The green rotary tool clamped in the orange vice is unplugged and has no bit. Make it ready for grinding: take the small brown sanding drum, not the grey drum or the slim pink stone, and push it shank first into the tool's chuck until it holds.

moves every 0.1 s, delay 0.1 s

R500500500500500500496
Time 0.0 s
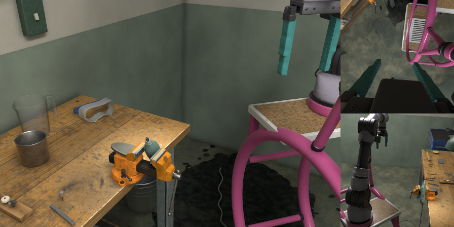C526 R564549397500600500596500527080e619479476

R496502501500499501500
R490507504501498501492
R481513508502496502500
R472519512502494503495
R465524515502492504500
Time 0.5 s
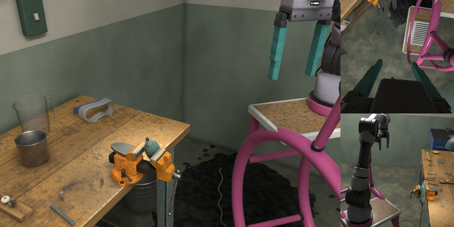C526 R556554400497600502595502532067e616480476

R460528516503490505496
R457529517504489506500
R456530517504488507496
R456530517504487508500
R457530517504486508495
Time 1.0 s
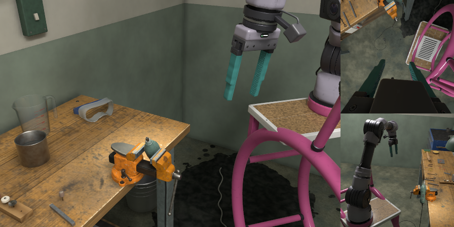C526 R533570409486599507585509551059e607484474

R457529516504486508500
R456530517505486508496
R456530516505485508500
R456530515505485508496
R456530514505484509500
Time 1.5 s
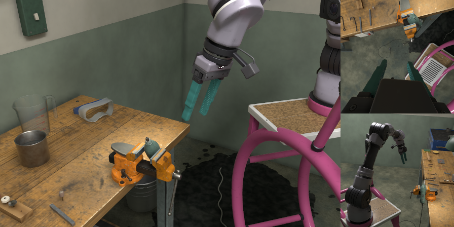C526 R510586418470595509567514573046e596490472

R456530514505484509495
R456530514505484509500
R456530513505484509496
R457530512504484509500
R456531512504484509496
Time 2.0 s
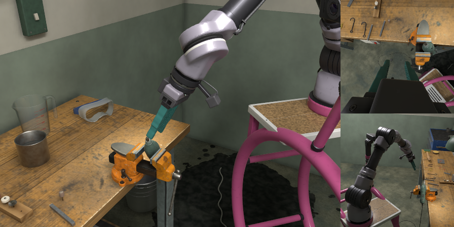C526 R486603425454589507540514590037e584499471

R456531511505485509500
R457530510505485509500
R457530509504485508500
R457531510504486508500
R457532508504486508500
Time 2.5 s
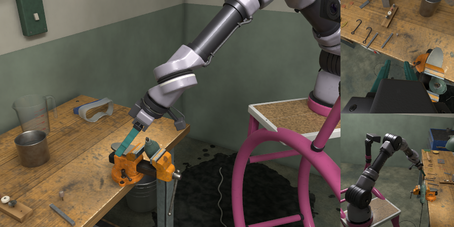C526 R463620431441581500513510599033e570513470

R457532506504486508500
R457532506503487507500
R458532504503488507500
R460532503503490507500
R464530500503491506500
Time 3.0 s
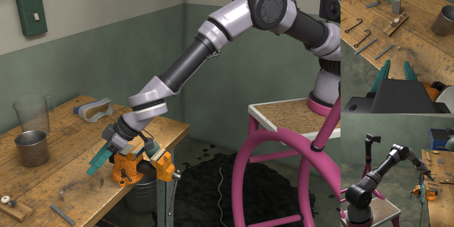C526 R441638434433574491489503599033e556535471

R469525499502493504500
R474521499501496503500
R481515497500498502500
R487511497
R493505499
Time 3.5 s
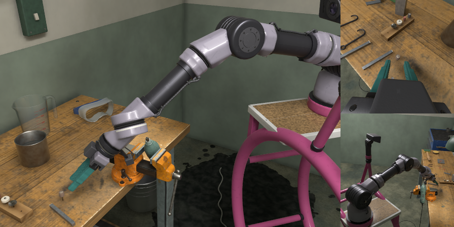C526 R428649433431571488482500598033e548553476

R498502500
hold
R501499499
hold
R498502499
R494506499
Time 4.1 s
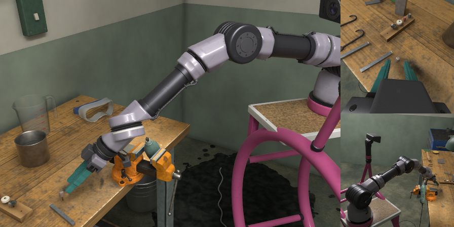C526 R427650433431571487482500598033e547555476

R490510499500500501500
R488511498
R489511497
R492508499
R496504499
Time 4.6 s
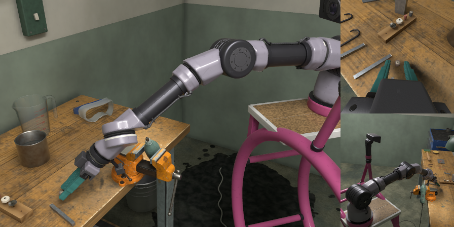C526 R421656432431571488482500598033e545569477

hold
hold
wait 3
R501498500
R501497500
hold
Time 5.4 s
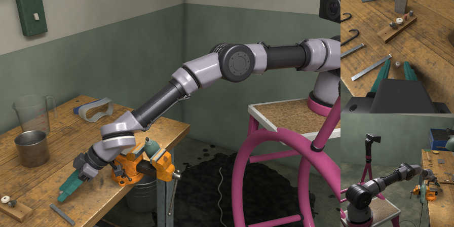C526 R421657432430571487482500598033e545570477

R502498500
hold
hold
R501499499500500500467
hold
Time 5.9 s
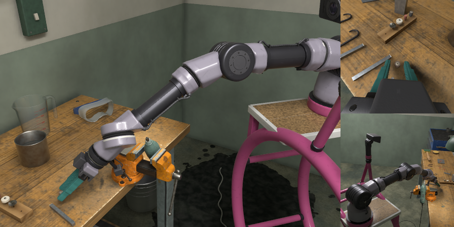C526 R421656432430571487482500598033e545569477

R501499500
hold
hold
hold
R501497500
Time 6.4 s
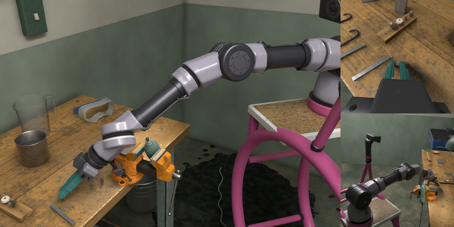C526 R421656432430571487482500598013e545569477

R502489500
R504479500
R509468501502500498500
R515461504504500496500
R523456506507500493500
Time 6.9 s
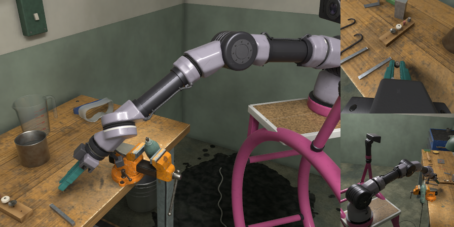C526 R423647433431572489482499598013e546561478

R531456508510501491500
R538458510512501489500
R543462512513501488500
R547466514513501488500
R550469514513501488500e520461500
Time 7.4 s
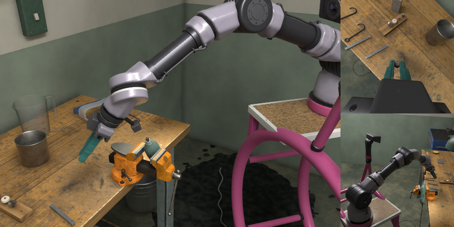C526 R443624439446584506481482597013e555531479

R552473516513502488500e520464500
R552477516513502489500
R550482515511501490500
R546487515509501491500
R539494515506501494500
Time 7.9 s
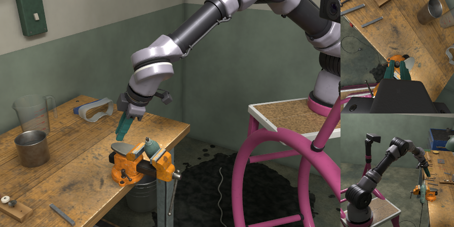C526 R469613447462589524478467592013e566513479

R532500512504501496500
R521505509
R512507506501500499500
R506505504
hold
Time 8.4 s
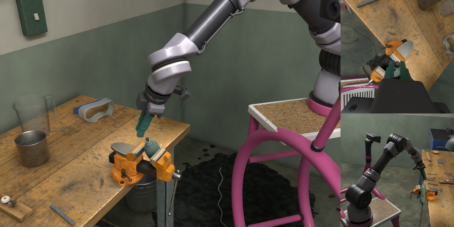C526 R478616452465590527478464591013e570508480

hold
hold
R503498498
R506497496
R506496495
R505496496
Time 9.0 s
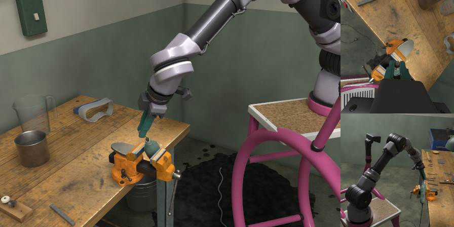C526 R480615450465590527478464591013e571507480

hold
hold
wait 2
R501499500500500501500
R502501501
R502502501
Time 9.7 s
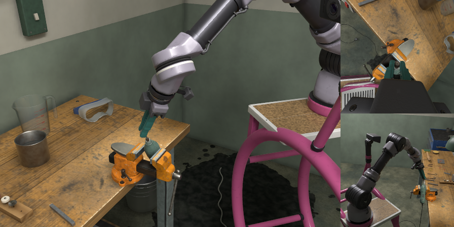C526 R480615450465589527478464591013e572507479

R502502501
R502502501
R501501501
hold
hold
R500501500
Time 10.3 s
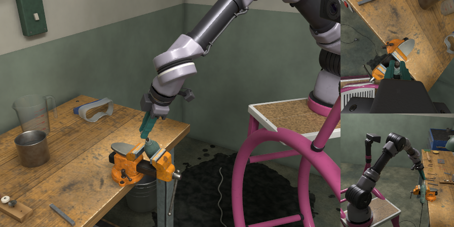C526 R481616450464589527478464591013e571507480

hold
R500501500
R500501501
R500501501500500501500
R501501501499499504500
R502501501498497507500
R503499500498496508500
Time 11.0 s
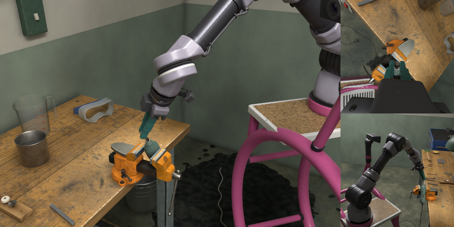C526 R481616451461588526478464591013e573505480

R503498500498496509500
R504498500498497509500
R504499500498497508500
R504501501499498505500
R503503502
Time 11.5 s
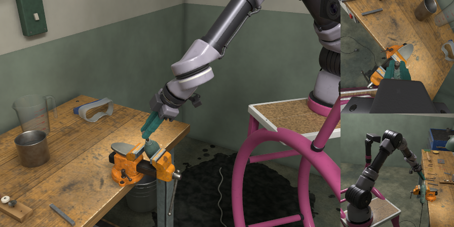C526 R482616451446582520478464591013e579501477

R503503502
R503503502
R503503501
R503503501
R503504502
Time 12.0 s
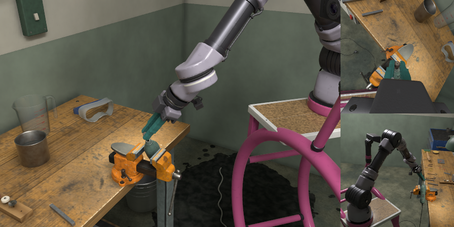C526 R482617452445582519478464591013e579501477

hold
R503505503
R503506503
R503507504
R501499500500500499500
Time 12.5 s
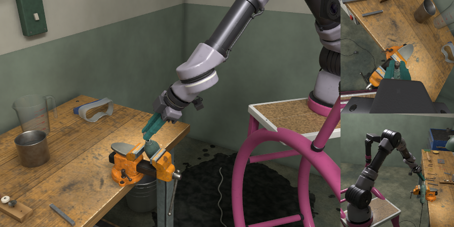C526 R482618452445581519478464591013e579501477

hold
hold
hold
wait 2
R502498499500501499500
hold
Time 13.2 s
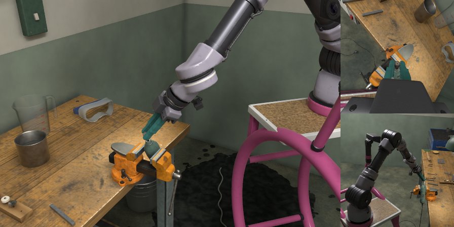C526 R482618452445582519478464591013e579501477

R501497499
hold
hold
R501499500
hold
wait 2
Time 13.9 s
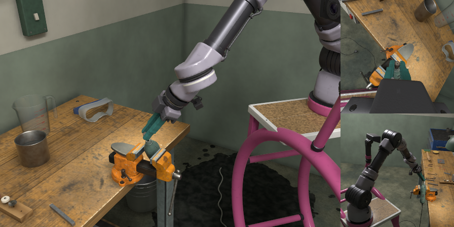C526 R482618452446582519478464591013e578501477

R501499500500500500519
hold
hold
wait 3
R501497498
R500492496
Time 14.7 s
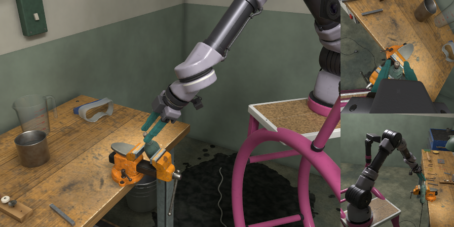C526 R482617452446582519478464591032e578501477

R500486494
R500479492
R502474490
R505471489
R508472490
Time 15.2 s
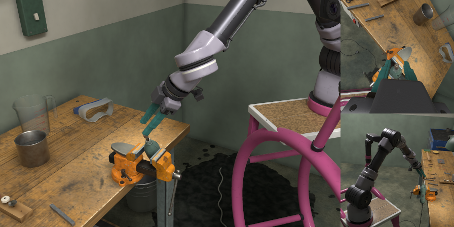C526 R483607447446582519478464591032e582497479

R508475492
R508481494
R507486495
R505491497
R503495499
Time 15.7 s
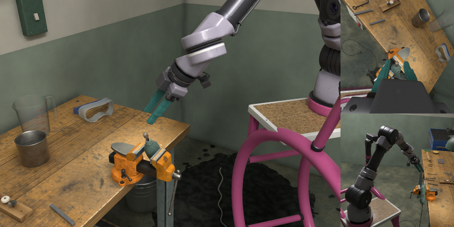C526 R486598444446582519478464591032e586493480

hold
hold
hold
hold
hold
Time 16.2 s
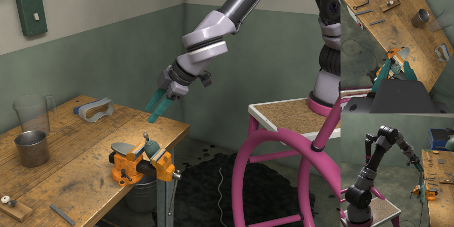C526 R486598445446582519478464591032e587493480

hold
hold
hold
hold
hold
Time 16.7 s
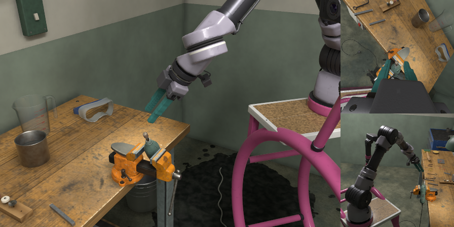C526 R486598445446582519478464591032e587493480

done
